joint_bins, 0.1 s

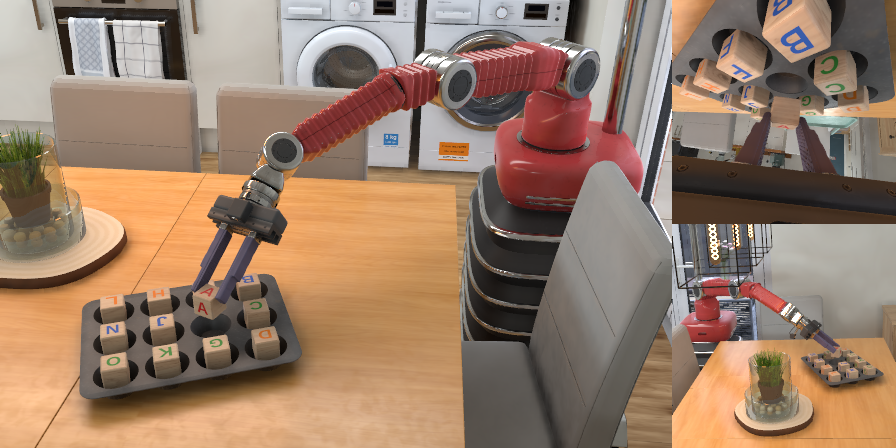R joints 46 76 29 44 29 -54, 780 -659 100, 77 -31 -56, 37 93 0, 39. Camera 1772 -320 816, -86 -11 -50, -12 99 -1

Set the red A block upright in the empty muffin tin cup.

128 131 127 130 127 125 0
